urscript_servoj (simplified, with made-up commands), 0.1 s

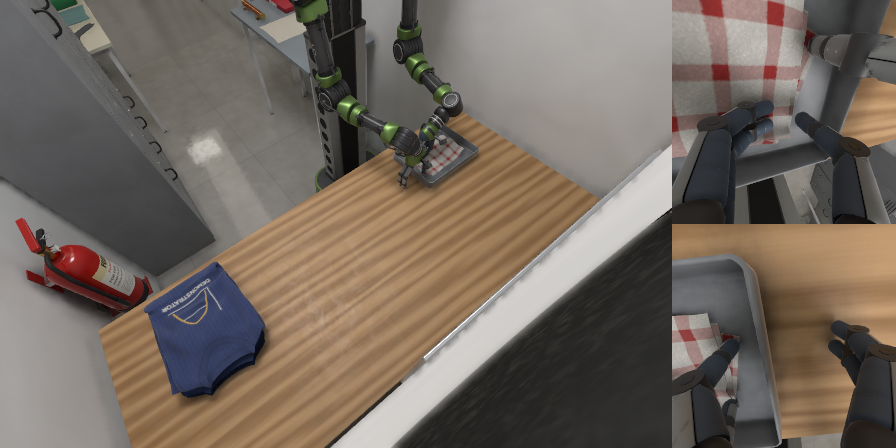R joints -10 5 86 36 -80 95, 512 -88 23, 11 -5 -99, 0 -100 5, 100, tips 0 -59 145, 12 58 146, -12 58 147. L joints -11 -1 88 60 -79 93, 441 6 30, -1 -34 -94, -1 -94 34, 23, tips 0 21 145, 12 -20 146, -12 -19 147. Torso joints 707. Base. Camera 1053 -772 1049, -46 25 -85, 59 81 -8
right: servoj([-0.1778, 0.0888, 1.5033, 0.6310, -1.4016, 1.6539])
right: rq_move(53)
right: set_thumb([0.000, -0.059, 0.145])
right: set_index([0.012, 0.058, 0.146])
right: set_middle([-0.012, 0.058, 0.147])
left: servoj([-0.1967, -0.0207, 1.5341, 1.0470, -1.3867, 1.6165])
left: rq_move(208)
left: set_thumb([0.000, 0.021, 0.145])
left: set_index([0.012, -0.020, 0.146])
left: set_middle([-0.012, -0.019, 0.147])
set_torso([0.707])
set_base([0.000, 0.000, 0.0000])

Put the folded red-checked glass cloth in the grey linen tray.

right: servoj([-0.1832, 0.0895, 1.4981, 0.6196, -1.3987, 1.6586])
right: rq_move(54)
right: set_thumb([0.000, -0.058, 0.145])
right: set_middle([-0.012, 0.058, 0.146])
left: servoj([-0.1919, -0.0223, 1.5349, 1.0482, -1.4137, 1.6008])
left: rq_move(206)
left: set_index([0.012, -0.021, 0.147])
left: set_middle([-0.012, -0.020, 0.147])
set_base([0.000, 0.000, 0.0001])
